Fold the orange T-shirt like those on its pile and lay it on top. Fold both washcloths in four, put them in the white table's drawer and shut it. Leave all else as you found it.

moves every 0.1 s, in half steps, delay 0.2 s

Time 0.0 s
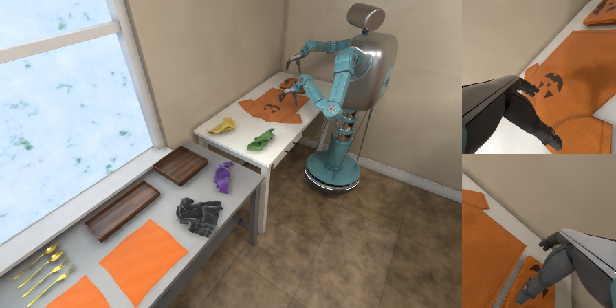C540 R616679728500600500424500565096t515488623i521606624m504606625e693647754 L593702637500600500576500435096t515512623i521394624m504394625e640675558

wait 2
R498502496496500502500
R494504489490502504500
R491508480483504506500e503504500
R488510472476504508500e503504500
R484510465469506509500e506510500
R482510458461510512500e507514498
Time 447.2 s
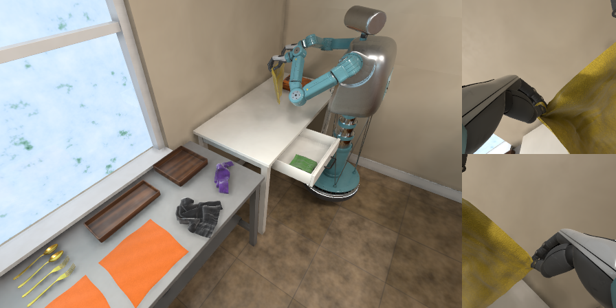C540 R593651711466592519419461544000t517544622i521556626m504552623e679638741 L564651659466592519581539456000t516453621i522446625m504446624e595666586

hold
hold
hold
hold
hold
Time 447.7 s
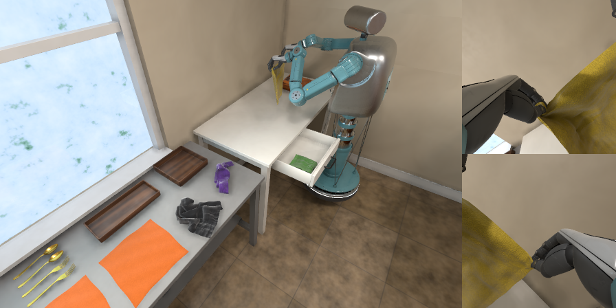C540 R593651711466592519419461544000t517544622i521556626m504552623e679638741 L564651659466592519581539456000t516453621i522446625m504446624e595666586

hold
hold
B499499503
B498498510
B497496519
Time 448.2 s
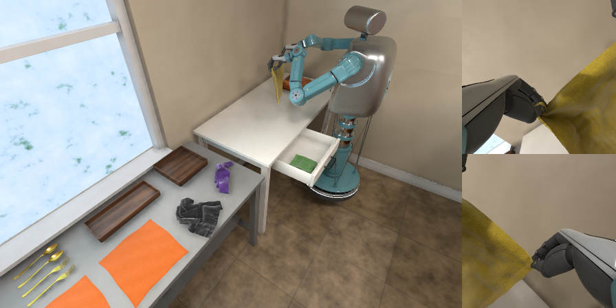C540 R593651711466592519419461544000t517544622i521556626m504552623e679638741 L564651659466592519581539456000t516453621i522446625m504446624e595666586

B495494527
B494492535
B493490542
B491489549
B490487556
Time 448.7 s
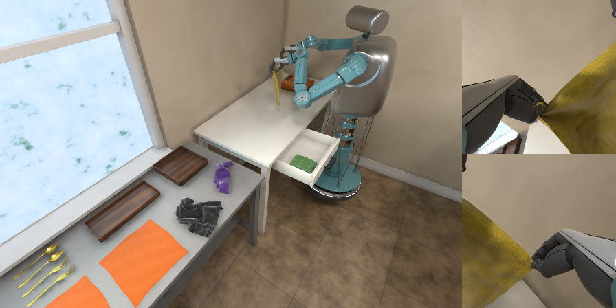C540 R589651701464592515415461536000t517544622i521556626m504552623e672638740 L565651647464592516585539464000t516453621i522446625m504446624e601666578

B489486562
B489485566
B488484570
B487483574
B487482578
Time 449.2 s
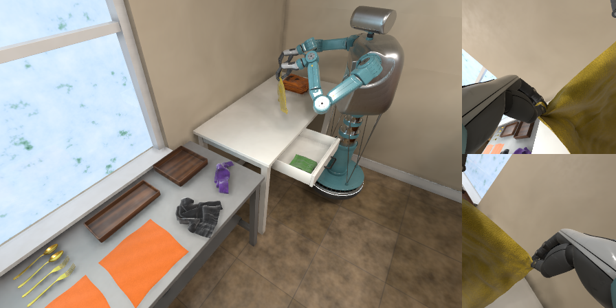C540 R583651676461592507409461516000t517545622i521556626m504552623e656638734 L573651618462592507591539484000t516453621i522446625m504446624e623666560

B487481579
B487481580
B487481580
B487482579
B487482578
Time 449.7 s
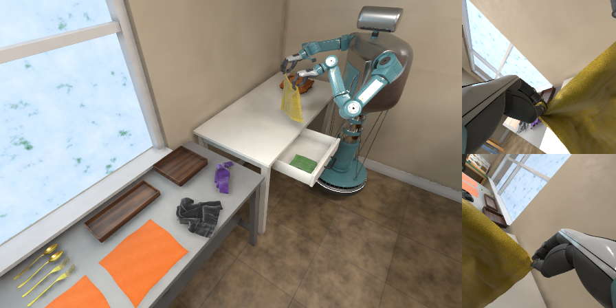C540 R584651643461592495409461487000t518545622i521556626m504552623e637638720 L593651585461592495591539513000t516453621i522446625m504446624e657666545

B487483575
B488484571
B488484567
Rt503532481 B489485563
B490487557
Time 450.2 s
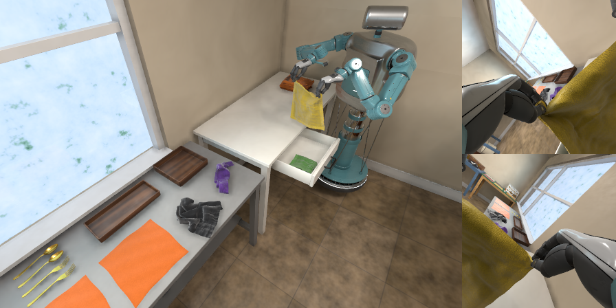C540 R595651613464592484416461462000t518545622i521556626m504551623e623638702 L620651560464592484584539538000t516453621i522446625m504446624e694666540

B492489551
B493490544
B494492536
B494494528
B496495521
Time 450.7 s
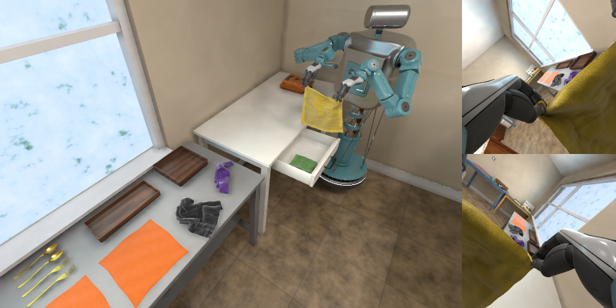C540 R607651595468592477426461446000t518545622i521556626m504551623e616638687 L642651548468592477574539554000t516452621i522446625m504447624e720666544

R500500500 B498497513
hold
hold
hold
hold
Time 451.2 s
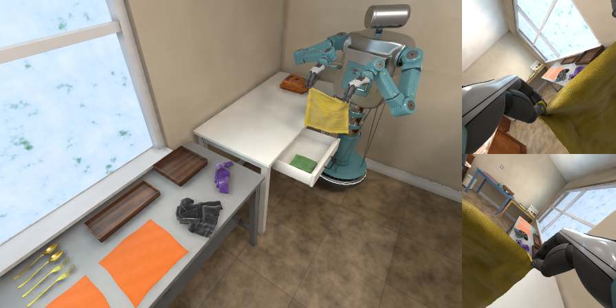C540 R611651591470592475429461442000t518545622i521556626m504551623e615638681 L649651545470592475571539558000t516452621i522446625m504447624e728666546

hold
hold
hold
hold
hold
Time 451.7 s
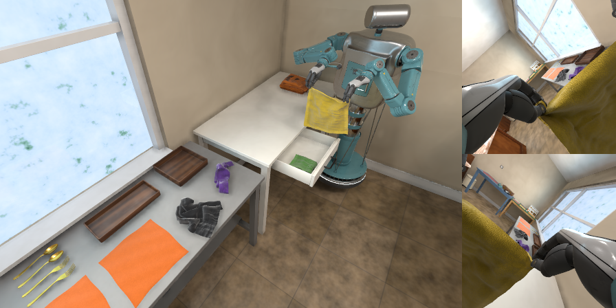C540 R611651591470592475429461442000t518545622i521556626m504551623e615638682 L649651545470592475571539558000t516452621i522446625m504447624e728666546

hold
R493500502 L494500503501500501500
R485502505 L487502507503500503500
R472502509500498500500 L478502512506502506500
R461504512500496500500 L469504518509502508500
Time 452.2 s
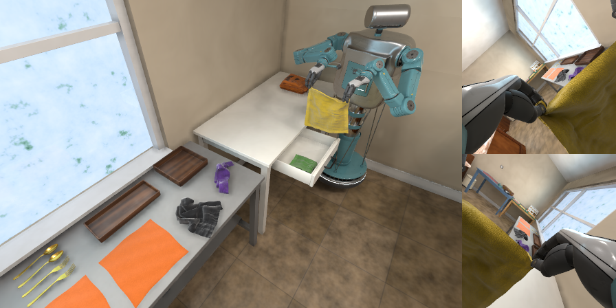C540 R610651591470592475429461442000t518545622i521556626m504551623e615638682 L648651546469592476571539559000t516452621i522446625m504447624e728666546

R448504517500496500500 L458504524512504511500
R438504521500496500500 L451506528513504512500
R430506524500496500500 L446506531514504514500
R424506524500494500500i498472485 L440506534516504515500
R420506526500494500500e494492547 L436506536517506519500
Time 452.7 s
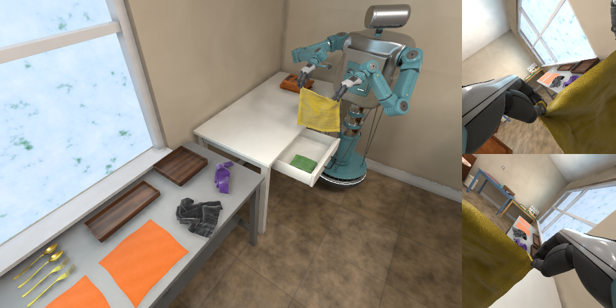C540 R597652595470592475431461439000t518545622i521556626m504551623e613638690 L637652552461591486569539560000t516453621i522446625m504447624e723668551

R416506528500494500500 L433508536517506519500
R416506528500494500500 L433508536519504518500
R416508528 L433508538519504518500e478502520
R419508527497496500500 L434508537517506519500e486490500
R423506526497494500500 L439508533516506518500e486484495
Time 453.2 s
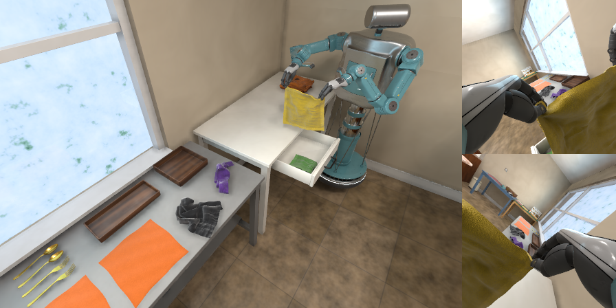C540 R575654602472592473434462436000t518545622i521556626m505551623e612637701 L619654562447584503566539564000t516453621i522446625m504447624e715671560

R428504523500494500500 L444508532516506515500e484486499
R434504520 L448506531514504514500e484484499
R444504518500496500500 L455506524513504512500e487484496
R455504515 L464504518509502511500e490486496
R469502509 L476504513507502507500e492492500
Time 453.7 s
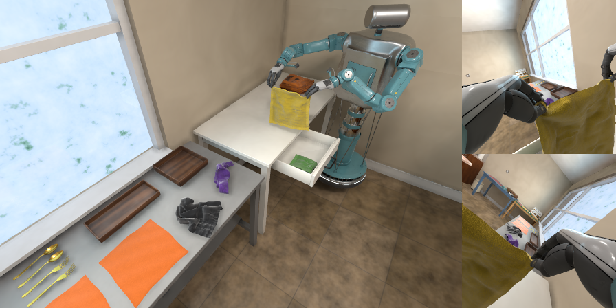C540 R556656609474592472436462433000t519545622i521556626m505551623e612635705 L603656572436575517563539567000t516453621i522446625m504447624e710668560

R480500506 L486500509504502504500
R492500503 L493500504
L499500501501500501500
L500500500
hold
